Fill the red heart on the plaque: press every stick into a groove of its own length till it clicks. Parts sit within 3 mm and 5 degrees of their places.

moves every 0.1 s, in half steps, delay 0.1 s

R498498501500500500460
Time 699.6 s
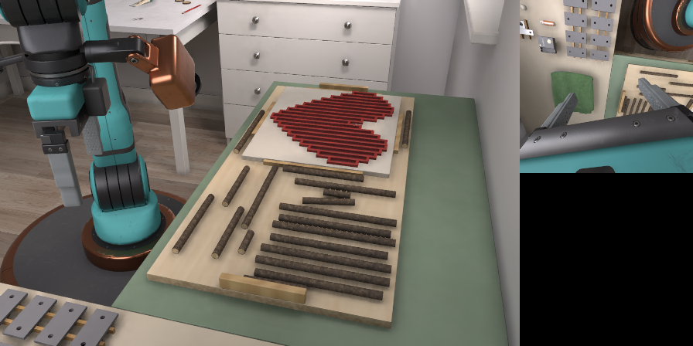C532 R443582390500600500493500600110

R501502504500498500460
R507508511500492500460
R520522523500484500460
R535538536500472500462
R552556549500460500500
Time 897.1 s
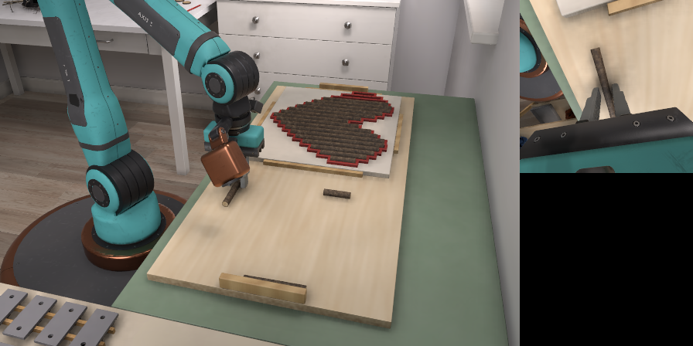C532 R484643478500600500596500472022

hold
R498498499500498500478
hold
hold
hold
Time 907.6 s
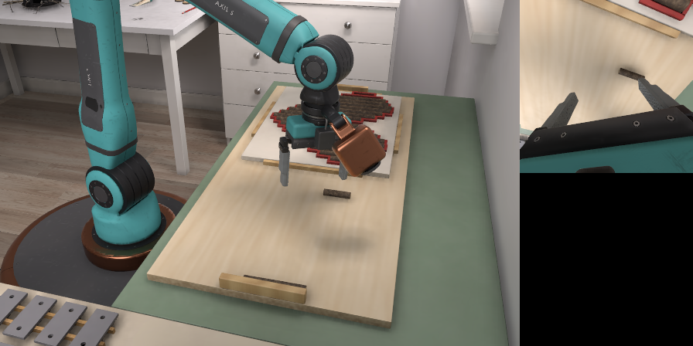C532 R521632458495600496598505520110

R446498350499538496500
R446498350499538496500
R448496351501538496500
R448496353501538496500
R449498355501536496500
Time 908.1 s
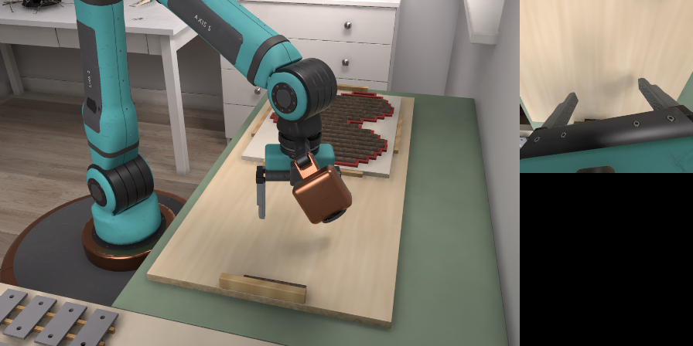C532 R511632430498600499600502495110

R453500369501532496500
R460502388501528496500
R470508418501522498500
R481514446
R488518469498508499500
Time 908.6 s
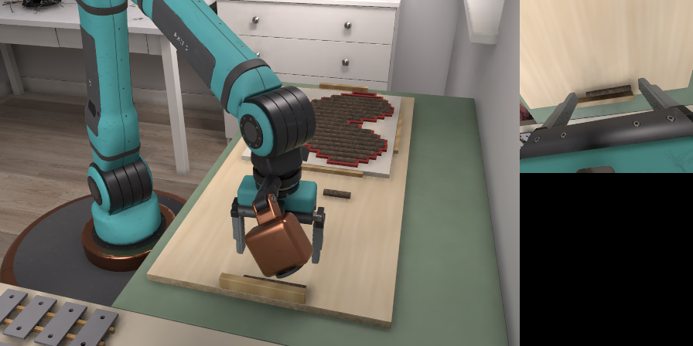C532 R503633408500600501597500476110

R494520486
R497518495
R498514499
R499510502
hold
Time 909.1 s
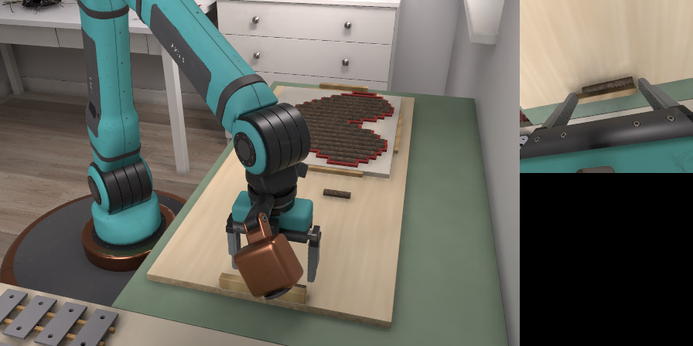C532 R502637405500600500596500473110

hold
hold
R498498501
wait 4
R499496504
hold
hold
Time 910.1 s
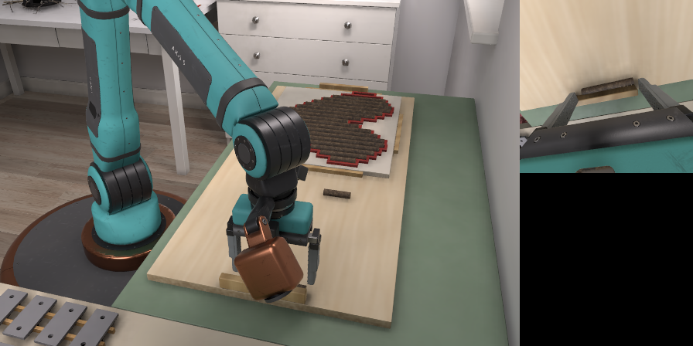C532 R502638405500600500596500473110

R500506506
R500516506
R502524507
R500526506
R501520504
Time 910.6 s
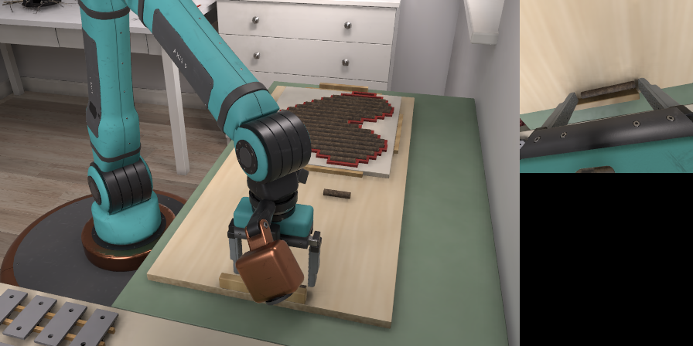C532 R503641406500600500596500473110

R499514502
hold
R498504501
hold
R498498501500498500460
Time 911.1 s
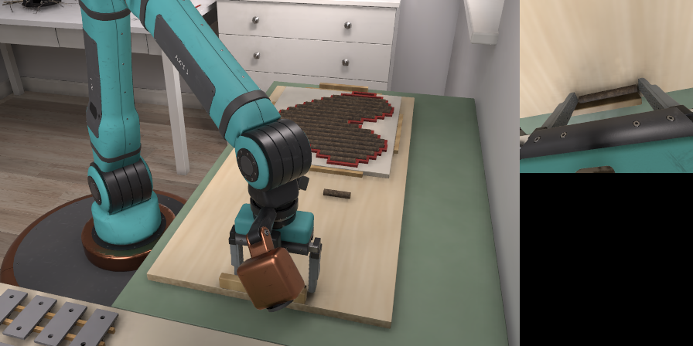C532 R503643406500600500596500473110

R498498501500498500460
R499496502500500500460
R499498502500500500490
R499498502500500500490
R498498501500500500490
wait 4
R499488502
R499476502
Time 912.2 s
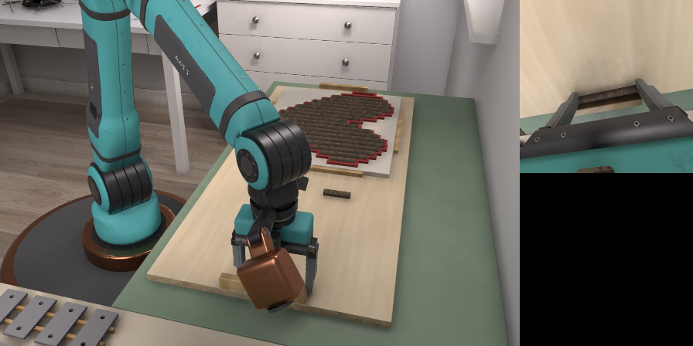C532 R503643406500600500596500474101

R499460502
R498446506
R503440518
R510442536
R521456563
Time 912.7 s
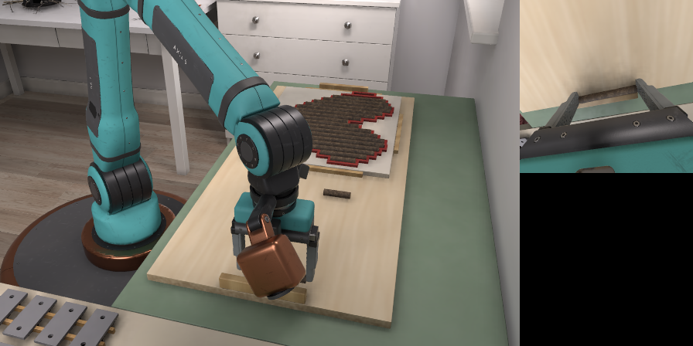C532 R503636407500600500596500474101

R530470588
R537484613
R543492630
R546496639
R549496644
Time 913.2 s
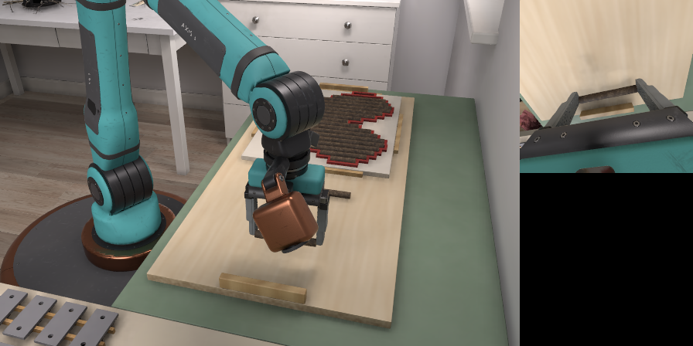C532 R510631425500600499596500474101

R549496644
R548498646
R549498644
R548498646
R549498644502502499500
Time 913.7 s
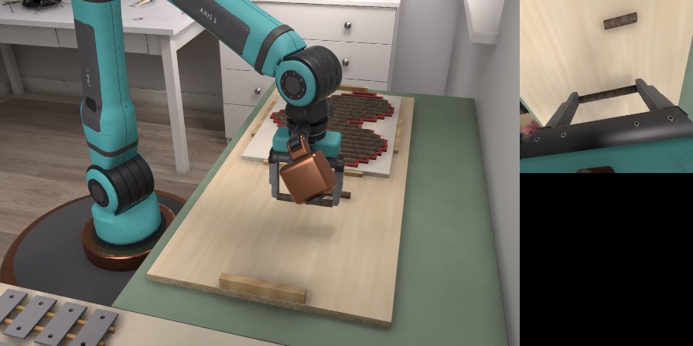C532 R519631453500600499596500474101

R548498646
R548496646
R550498646
R550498646
R549498644
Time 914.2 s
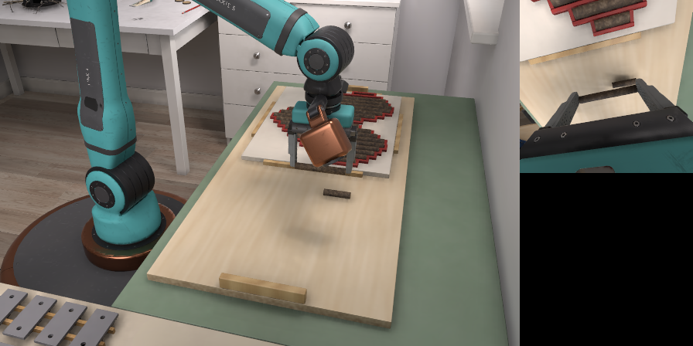C532 R529631480500600500596500473101

R549498644
R549496644
R550498646
R550498646
R550498646
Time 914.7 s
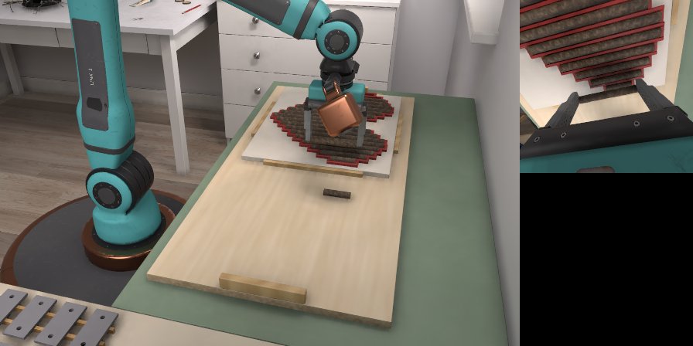C532 R539631507500600500596500473101

R549498644
R551498645
R551498645502502501500
R550498646
R550498646
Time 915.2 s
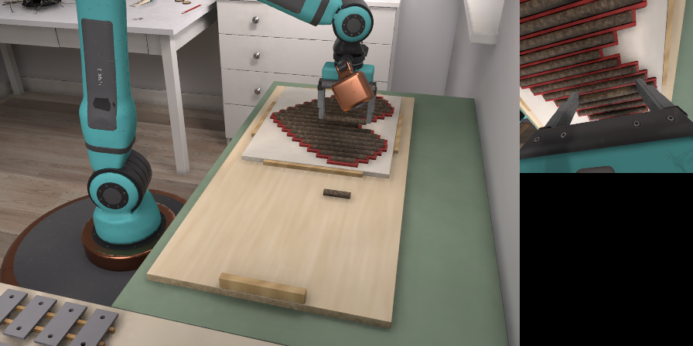C532 R548631532500600500596500473101

R550498646
R551498645
R551500645
R549502642
R546508633
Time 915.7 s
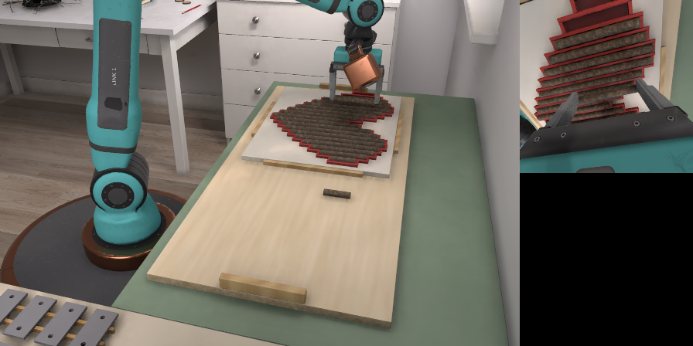C532 R559631562500600500596500472101

R541514621
R534518596
R524520572
R515518542
R506514521
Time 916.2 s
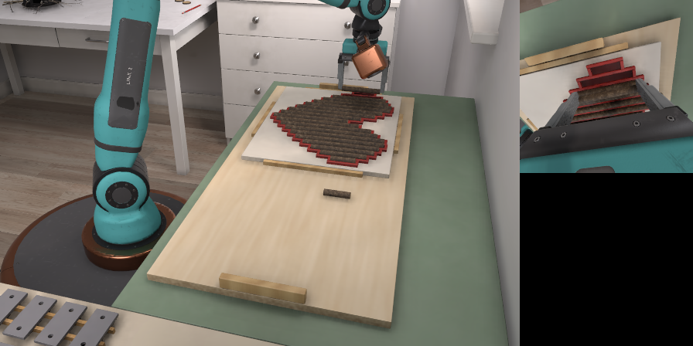C532 R566634582500600500596500472101

R502510507
hold
hold
hold
R498498499
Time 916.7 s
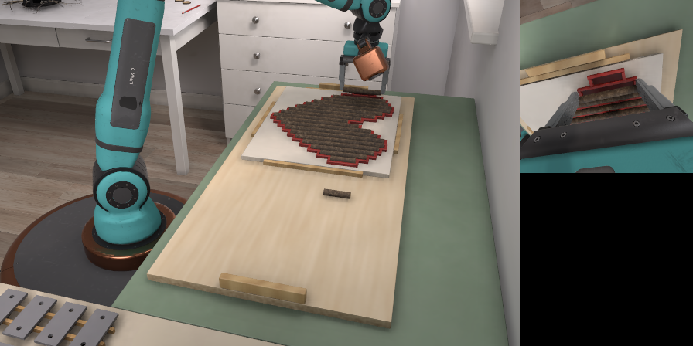C532 R566636584500600500596500472101

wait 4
R499498498
hold
hold
R499504498
R499512498498502499500
R498516499
R498514499
hold
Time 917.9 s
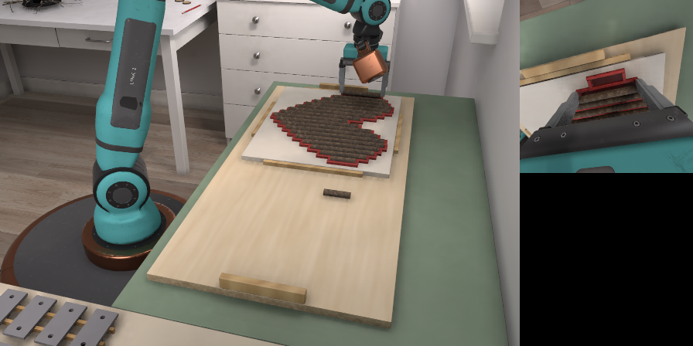C532 R566639584500600499596500471101

R499502498501500498510
R499500498
hold
hold
R498494499
R498482499
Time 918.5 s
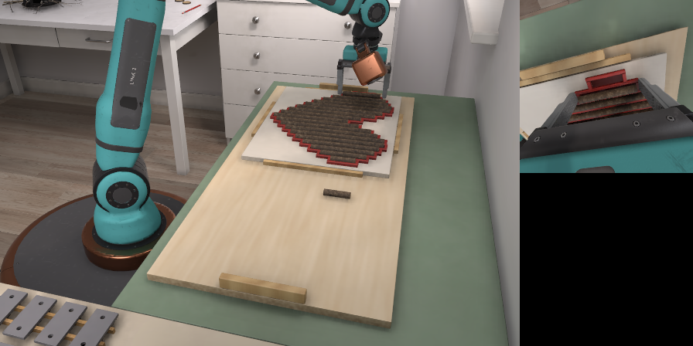C532 R567639584501600500596499471110

R498470499
R496468493
R495476488
hold
hold
